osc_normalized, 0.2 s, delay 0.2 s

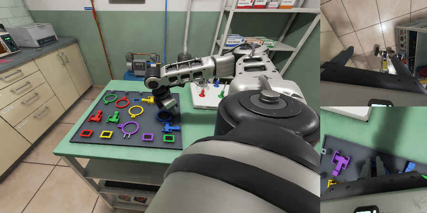R 294 -463 886, -21 -38 -90, -86 50 -1, 15. L 420 358 1069, 0 0 -100, 0 -100 0, 110. Base. Head -55 40. Camera 89 -70 1281, 44 -63 -64, -82 -57 0

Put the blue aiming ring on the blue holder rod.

[-0.002, -0.001, 0.043, 0.000, 0.000, 0.000, 1.00, 0.000, 0.000, 0.000, 0.000, 0.000, 0.000, -1.00, 0.000, 0.000, 0.000, 0.000, 0.000]
